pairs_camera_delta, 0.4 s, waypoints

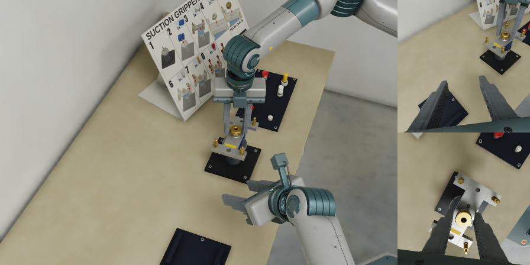R 100 -12 1438, -1 67 74, 100 1 0, 38. L 91 134 1182, -42 0 91, 83 -42 38, 58. Base. Camera 2062, 1 -67 -75

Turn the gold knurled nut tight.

R: position x=-1 y=+1 z=+1 rotation rx=+0.5 ry=-37.5 rz=-41.5 grip=-1 | L: position x=+0 y=+0 z=+0 | base forward=+0 left=+0 turn_left=+0.0
